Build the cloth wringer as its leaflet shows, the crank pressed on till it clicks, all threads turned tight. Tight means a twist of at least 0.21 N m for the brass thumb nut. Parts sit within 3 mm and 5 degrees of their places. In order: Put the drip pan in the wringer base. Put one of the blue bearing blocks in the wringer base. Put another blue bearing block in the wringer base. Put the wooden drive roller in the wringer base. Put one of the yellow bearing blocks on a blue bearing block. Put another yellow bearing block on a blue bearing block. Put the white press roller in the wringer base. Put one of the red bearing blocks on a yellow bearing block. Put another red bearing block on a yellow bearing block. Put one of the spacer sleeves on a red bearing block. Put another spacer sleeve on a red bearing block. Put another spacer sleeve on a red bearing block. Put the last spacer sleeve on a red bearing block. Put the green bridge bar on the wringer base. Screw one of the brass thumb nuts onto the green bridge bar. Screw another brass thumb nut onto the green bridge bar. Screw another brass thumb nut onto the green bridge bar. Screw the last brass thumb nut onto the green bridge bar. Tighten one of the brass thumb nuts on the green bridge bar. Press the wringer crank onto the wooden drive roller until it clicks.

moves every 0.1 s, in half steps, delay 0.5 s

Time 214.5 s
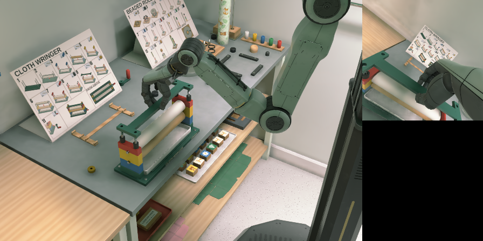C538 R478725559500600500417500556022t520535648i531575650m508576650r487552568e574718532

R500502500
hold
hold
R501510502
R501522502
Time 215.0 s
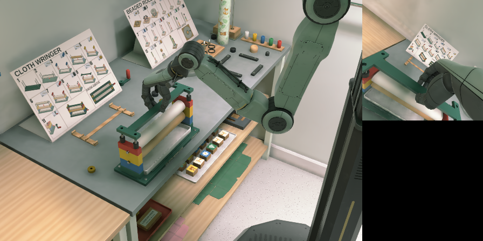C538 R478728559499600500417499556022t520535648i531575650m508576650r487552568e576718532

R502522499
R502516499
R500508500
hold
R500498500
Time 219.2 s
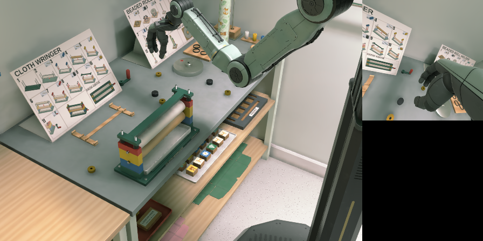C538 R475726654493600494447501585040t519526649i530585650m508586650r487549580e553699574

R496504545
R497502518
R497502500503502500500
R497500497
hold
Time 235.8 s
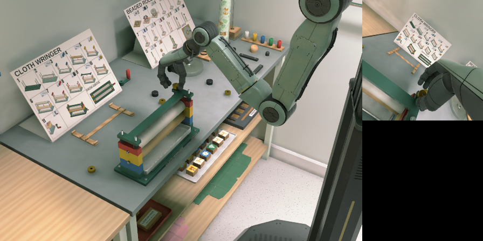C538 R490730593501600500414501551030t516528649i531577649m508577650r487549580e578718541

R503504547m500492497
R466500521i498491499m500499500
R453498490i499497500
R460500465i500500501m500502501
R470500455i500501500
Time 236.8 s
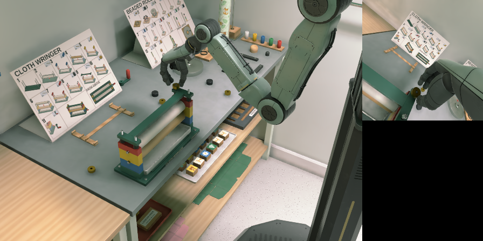C538 R492730599501600500414501551029t512529649i530577650m508577650r487549580e577717542

R543502563
R536502564m498487496
R503502547t499499500m499491497
R466502521i498491499m500499500
R453500490i500498500
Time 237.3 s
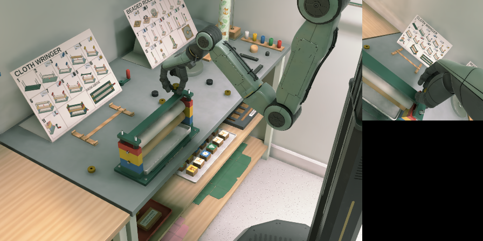C538 R494729589500600500414500551024t522537648i531577650m509583651r487549580e582719537

R460500465
R470498455i500501500m500501500
R479500450t509506500i500501500
R499500449t512512499
R525500461t507510499
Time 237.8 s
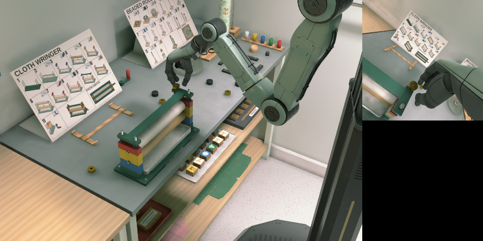C538 R496730602500600499414501551022t520535649i530577650m508575649r487549580e579718543

R541500502t501502500
R543500542t498499500
R543502563
R536504564m499487497
R503504547i498492498m500492498
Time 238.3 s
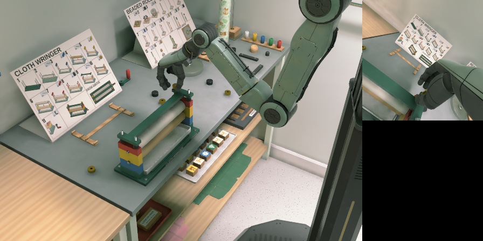C538 R490729591500600500414500551025t520534649i531578650m508577650r487549580e579718539

R466500521i498491498m500499500
R451498492i500498499
R456500469m500502500
R467500457i500501500m500501500
R476500447t511505500
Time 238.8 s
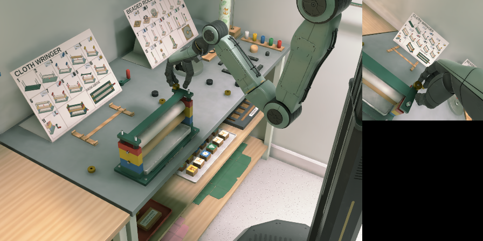C538 R499730599500600500414500551027t520535649i532585651m508578650r487549580e582718540

R502500438t517509500
R526502444t520514500
R542502491t507506499
R545500541t500500501
R545502569t497498501i500500501
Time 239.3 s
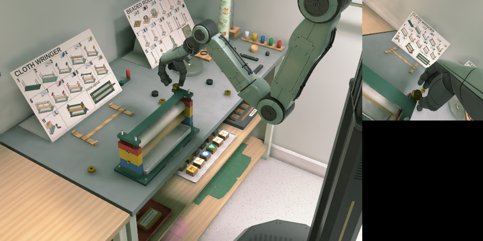C538 R491730598501600500414501551031t505527648i531577649m508577650r487549580e577717542

R546504576m497487497
R537502557t498499500m498484496
R523502528i495487498m499493498
Ri498490498m500500499
R498500494i500498499m500503501
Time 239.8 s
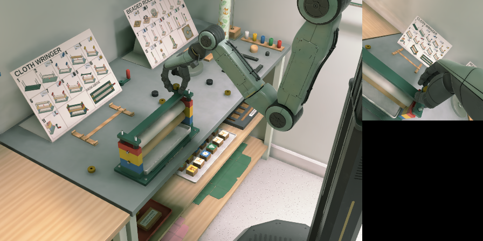C538 R496729590499600500413499550027t523537648i530577649m511589653r487549580e583719537

Ri501501500
R493500501
R469500510i501502501
R444500511i500502500
R445500494
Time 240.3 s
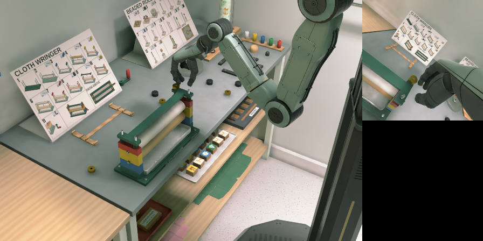C538 R503730602500600499414500551022t519535649i530576650m508575649r487549580e583718540

R460500471
R471498454
R479500444t512505500
R502500438t517507501
R523500441t523510501
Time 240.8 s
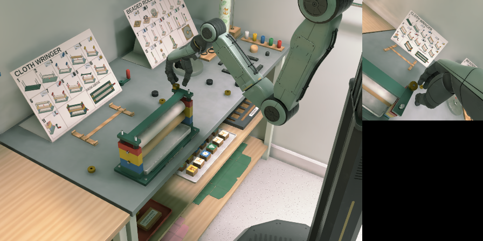C538 R496730602500600499414501551024t519535649i531577650m508577650r487549580e578717543

R525502495t513508499
R516504550498496501500t502500500
R511504553499468498500t498498500
R509504529499440498500
R504500507498440501500t497499500
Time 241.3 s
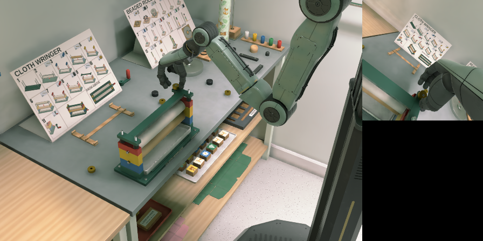C538 R491730592500600499414501551029t512530649i531578650m508578650r487549580e579718539

R499498498501466502500
R497498497
R500500500
hold
hold
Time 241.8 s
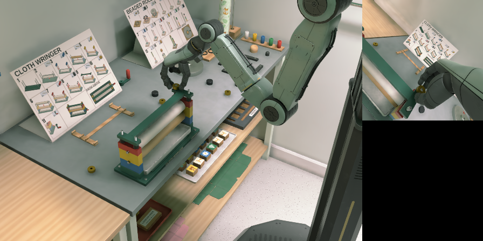C538 R494730596501600499404501528024t521535648i531578650m508578650r487549580e579718543

Rm500498499
Rt500504500i500496500m500495500
hold
Rt501499500i500495500m500495500
Rt501503499i500499500m500498499
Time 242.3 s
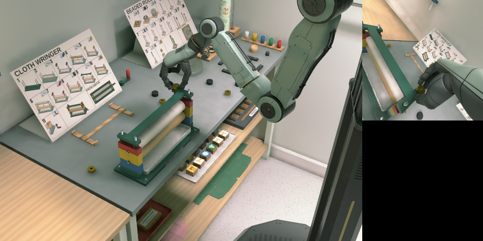C538 R494730596500600500401500514025t519534648i531578650m508578650r487549580e578717545

Rt502517495i499493497m500492496r500500498
Rt503530490i498487495m500487494r500500496
Rt504535486i498484494m499484492
Rr500500496
R499500498500518500500t503533487r500500497
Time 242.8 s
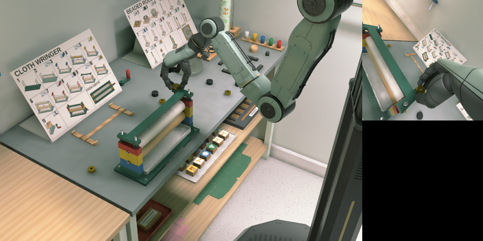C538 R494730596500600500401500514021t519535649i531575650m508574651r487549580e578717545

R497500500500542500500m500485493r500500497
R497498500500554500500r500501497
R497500500500556500500
R498500501500556500500t509533487i496486495m499484493r500501497
R500498503502556499500
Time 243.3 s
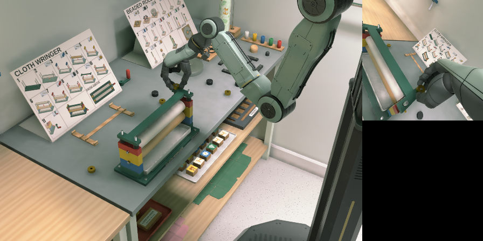C538 R495730596500600500401500514016t520538648i532574649m507572649r487549575e578717545

R501500504502556499500t514532487m499482492r500501497
R501500504502558499500t516533487
R501498502500558500500
R500498500500554500500t518533487r500501499
R499498498502536499500
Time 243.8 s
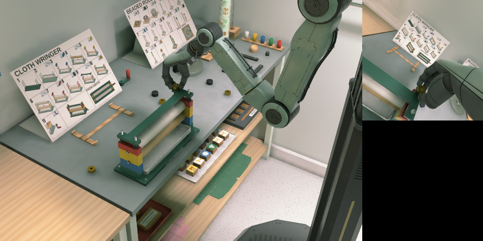C538 R494730595500600499418501557015t512539647i532571649m508574650r487550571e580718539

Rt520532487i496485494m498487493
R497498500499504498500
Rt522532487
R497498500
Rt524533487i496484494m500488495
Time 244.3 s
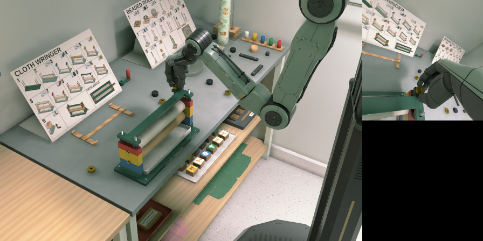C538 R495730596499600499459500591013t510540647i532572649m509571649r487551568e577718538

Rt520528490i497486495m500490496
Rt509512497i498494498m500496498
Rt500499500i499500500m499500500
Ri500501500
Ri500501500m500500499
Rt502500500i500501500m500501499
Rt502499500i500502500m500503500
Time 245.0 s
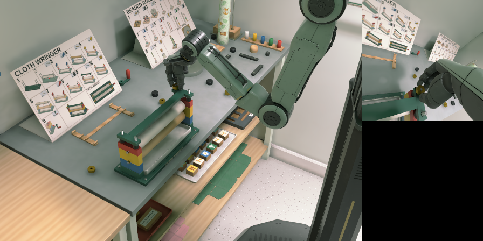C538 R495730596500600500464500593012t510540647i532572649m508570648r487552567e576718538

Rt505493500i500507500m500507500r500499502
Rt509491501i499510500m501510501r500499506
Rt512492501i499506500m501507501r500499506
Rt507497501i499501500r500499507
Rt503501501r500499506
Rr500498505
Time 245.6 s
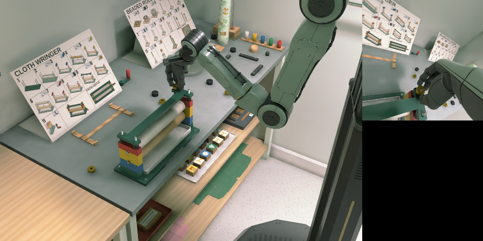C538 R494730596500600499464501593018t508537647i532575650m507573648r487552567e575718538

Rr500499503
hold
Rt500498500i500502500m500503500
R502500499500494500500t500495500i500506500m500506500
R502500499500486500500t500495500
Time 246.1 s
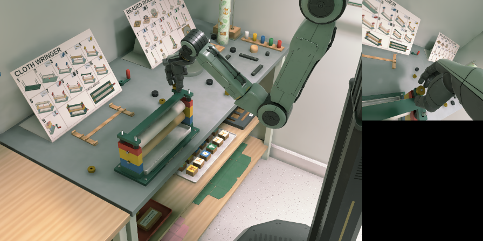C538 R494730596500600499465501593034t519529648i531582649m508582649r487550577e575717538

R500500500500476500500
R500498500500470500500
R501498502500468500500
R500500500500466500500
R500500500500466503500
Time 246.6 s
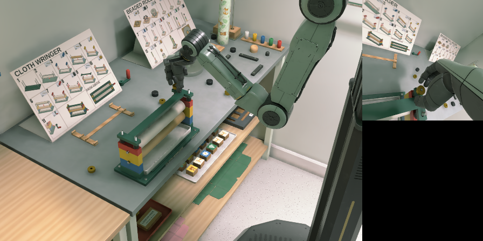C538 R494730596500600499461501592040t519527649i531586650m508586649r487549579e576718538

R500498500500466503500
R500498500500466500500
R500498500500466500500
R500498500498466501500
R500500500500466500500
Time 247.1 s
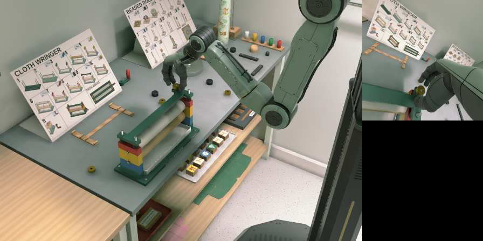C538 R494730596501600500436501577044t519525649i531588650m508587649r487549579e579718538

R501500502500466500500
R500500500498466501500
R500500500498468501500
R500498500500468500500
R500498500500472500500
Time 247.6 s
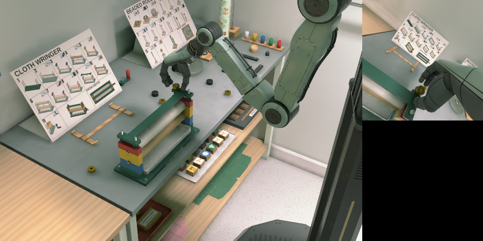C538 R494730596500600500414500551044t519525649i531588650m508587649r487549579e580718540

R501500502500478500500
R500500500500488500500
hold
hold
hold
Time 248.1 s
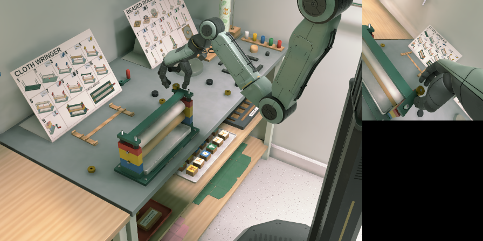C538 R494729596500600500402500521044t519525649i531588650m508587649r487549579e578717544

R500502500499502498500
hold
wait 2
Rt500504500i500498500m500498500
Rt500506500i500496500m500496500
hold
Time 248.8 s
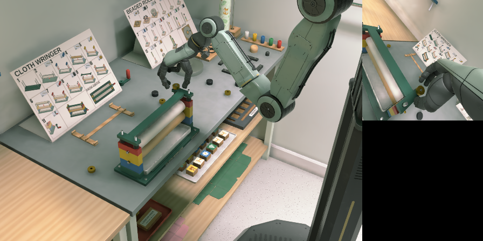C538 R494730596500600500401500514044t519525649i531588650m508587649r487549579e577717546

Rt500504500i500496500m500496500
Rt500504500i500496500m500496500
Rm500496500
Rt500504500i500497500m500496500
Rt500504500i500497500m500496500
Rt500501500i500496500m500496500
Rt500498500m500496501
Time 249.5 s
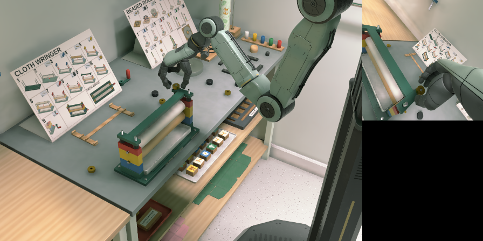C538 R494730596501600499401501514034t520531649i531583650m508583649r487549579e577717546

Ri500496501m500496501
Ri500496500m500501500
Ri500495500
Ri500494500
Rt501512497i499494498m500493498r500500499
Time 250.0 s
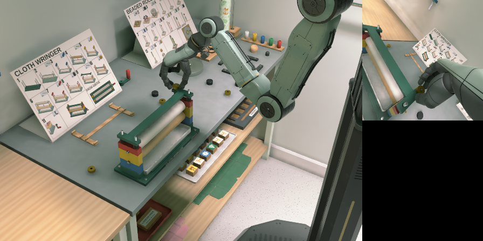C538 R494730596501600499401501514024t520535649i531578650m508577649r487549579e577717546

Rt502521494i498491496m500488496r500500496
R502500499500512500500t502523493i498489496m500488496
R500500500500534500500t502523493i498488496r500500496
R500500500500550500500r500500497
R500500500502556499500i498490496m499489495r500500497
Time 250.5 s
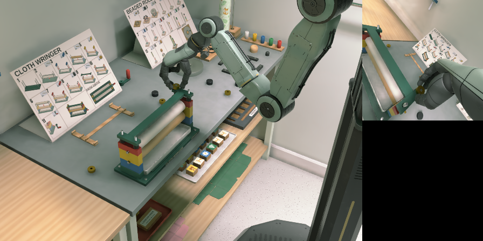C538 R494730596501600499401501514023t520533649i531573651m508577650r487549579e577717546

R500500500502556499500t506522493m499488495r500501497
R501500502502556499500t509525492i498489496m499486494r500501497
R503498503502556499500t512528490i497488496m499484493r500501497
R503498503500556500500t514531488i497487495m499482492r500501497
R503498503500558500500t517531488
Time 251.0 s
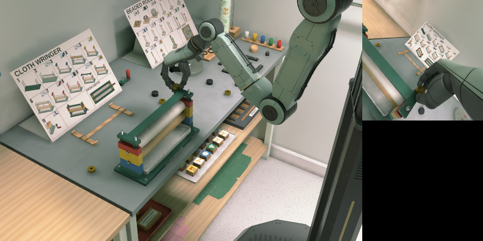C538 R494730596500600499407501536017t517537648i531571650m508574650r487549574e579718542

R504498505502558499500t519531488m498481491r500501498
R504498505502544499500t521531488i496489495r500501499
R505498503502522499500
R500498500t522531488i496486494
R496498498499502498500i496482493m500490495
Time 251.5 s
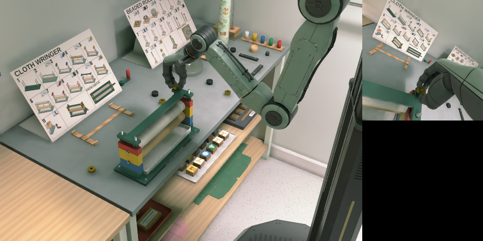C538 R494730595500600499438501578014t510538647i532568649m509575650r487550569e579718538

hold
hold
R499500498500500500500t520531487i495481492
hold
Rt521531487
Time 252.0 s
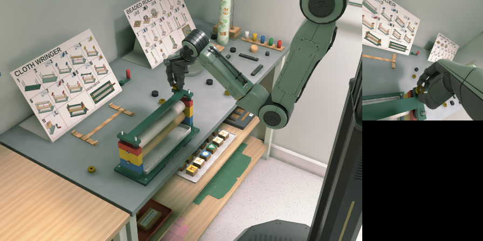C538 R495730596500600500464500593012t512539647i532572650m507568648r487551567e576718538

R497500500
Rt514519494i497488496m500494497
Rt502503499i499498499m500499499
Rt500499500i500501500m500501500
hold
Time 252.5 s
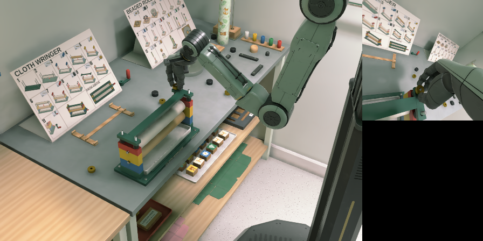C538 R495730596500600500464500593012t513539647i532573650m507569648r487551567e576718538

Rt501500500i500501500m500501500
R499500498t502500500i500501500m500501500
Rt502497500i500504500m500504500
Rt505492501i499508500m500511501r500498505
Rt507492502m501513502r500499506
Rt506495501i499504500m501508501r500499506
Rt503499501i499500500m501502501r500499507
Rt501501500
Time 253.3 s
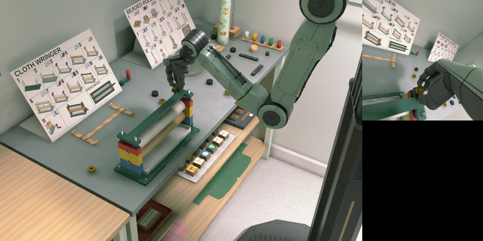C538 R495730596500600500465500594017t511537647i532575650m507571648r487551567e576718538

Rr500499504
hold
hold
R503478503t500497500i500504500m500503500
R509458511
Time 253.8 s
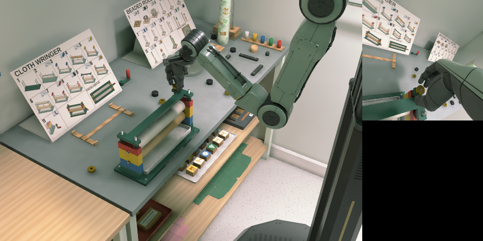C538 R495730596500600500465500594035t519529648i531583650m508583649r487549575e575718538

R531464531i500503500
R555484553
R568504565500498500500
R572520567
R570526564500498500500
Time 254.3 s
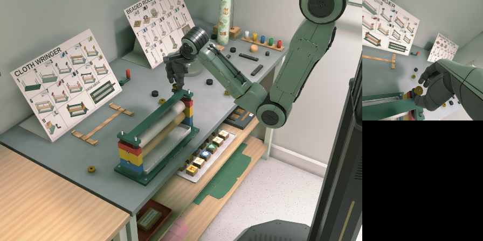C538 R495726597500600500465500593037t519528649i531584650m508584650r487548579e575717538

R567528564
R568528565
R570526564502498499500
R570526564
R568526565
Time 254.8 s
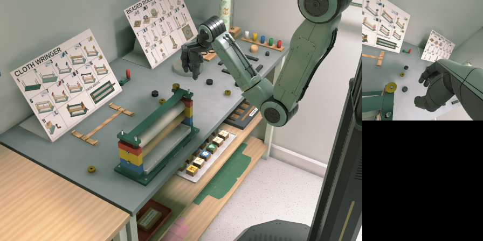C538 R511726612500600499463501593040t519527648i531586650m508586650r487548579e579718541

R568526565
R568528565502498499500
R564538561
R558552553
R543568539503500500500
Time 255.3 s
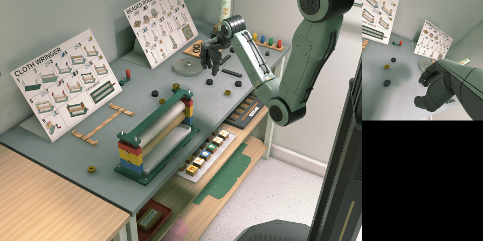C538 R531734630500600499461501592040t519527648i531586650m508586650r487548579e586719541

R526580525
R511574509
R503556500
R499532498
hold
